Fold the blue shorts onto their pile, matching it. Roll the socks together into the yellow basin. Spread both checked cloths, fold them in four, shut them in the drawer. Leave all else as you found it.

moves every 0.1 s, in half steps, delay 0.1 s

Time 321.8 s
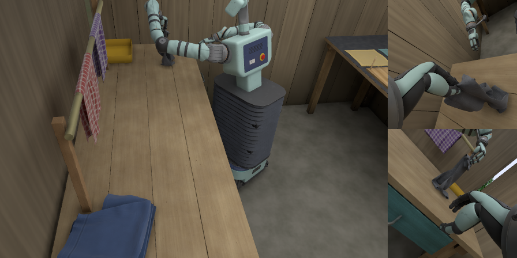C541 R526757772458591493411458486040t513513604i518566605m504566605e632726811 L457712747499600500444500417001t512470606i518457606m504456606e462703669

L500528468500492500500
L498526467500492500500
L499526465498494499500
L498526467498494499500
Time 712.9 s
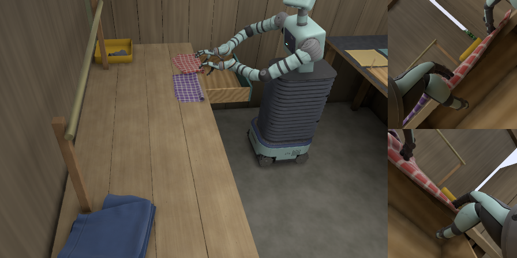C541 R522776769434574490427433489065t513501605i517579607m504578605e618741828 L529775729433574502574567498063t513498604i517423605m503421605e625749672

R496494498t500505500m500495500 L496496500t500495500i500505500m500505500
R496494498t500505500m500495500 L497496501t500495500i500506500m500505500
R498496499t500504500m500495500 L496496500t500495500i500506500m500505500
R498496499t500504500m500495500 L496496498t500496500i500506500m500505500
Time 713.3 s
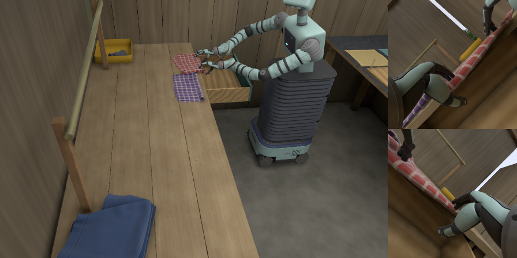C541 R521775769434574490427433489060t513507605i517587605m504571605e618741828 L528775729433574502574567498053t513492604i517428605m503426605e624748672

R498494499t500504500m500495500 L498496499t500496500i500506500m500505500
R496494498t500504500m500495500 L498496499t500496500i500506500m500505500
R496494498t500504500m500495500 L497496501t500496500m500505500
R498494499t500504500m500495500 L497496501t500496500i500505500m500505500
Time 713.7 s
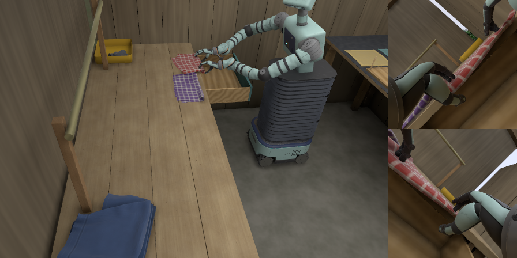C541 R520774768434574490427433489053t513511605i517587605m504565605e617740828 L527774729433574502574567498043t513487604i517433605m503431605e624747673

R498494499m500495500 L498494499t500496500i500505500m500505500
R498494499t500503500m500495500 L498494499t500496500i500505500m500505500
R498496499t500503500m500495500 L496494498t500496500i500505500m500505500
R498494499t500503500m500495500 L496494500t500496500i500504500m500505500
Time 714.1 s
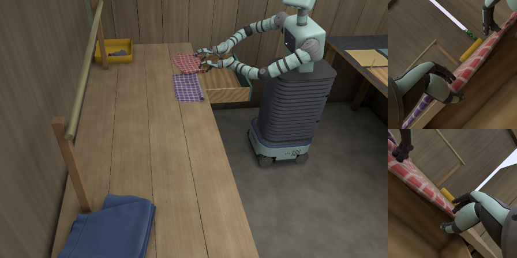C541 R520773768434574490427433489046t513515605i517587605m504559605e617740828 L526773729433574502574567498033t513483604i517438605m503436605e623746673

R496494498t500503500m500495500 L497494501t500496500i500505500m500505500
R496494498t500503500m500494500 L498494499t500496500i500504500m500505500
R499494497t500503500m500494500 L498494499t500496500i500505500m500505500
R498494499t500503500m500494500 L498494499t499496500i500505500m500505500
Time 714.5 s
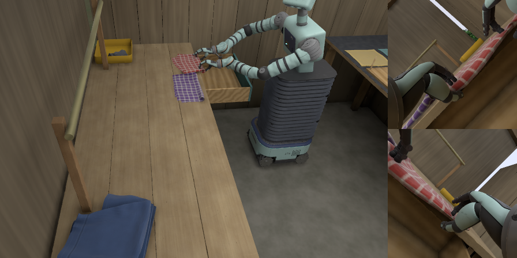C541 R519772768434574490427433489039t513518605i517587605m504553606e616739827 L525771729433574502574567498023t513479605i517443605m503442605e623745674

R498492499t500503500m500494500 L498494499t499496500i500505500m500505500
R498492499t500503500m500494500 L498494499t500496500i500505500m500505500
R498494499t500503500m500494500 L498494499t500495500i500505500m500505500
R498494499t500504500m500494499 L498494499t500495500i500505500m500505500
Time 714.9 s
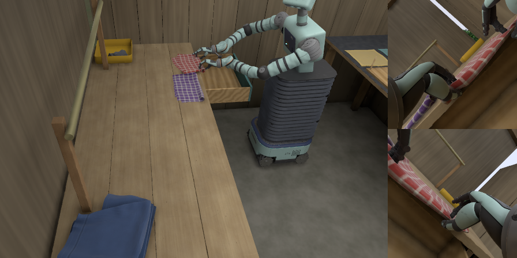C541 R518770768434574490427433489032t513521605i517587605m504546606e615738827 L524770729433574502574567498013t513474605i517449605m503448605e622745674

R496494498t500504500m500494499 L498494499t500495500i500505500m500506500
R496494498m500495500 L497492501t500495500i500506500m500506500
R498494499t499503500 L497492501t500494500i500506500m500506500
Rt499504500 Lt500493499i500507498m500507499
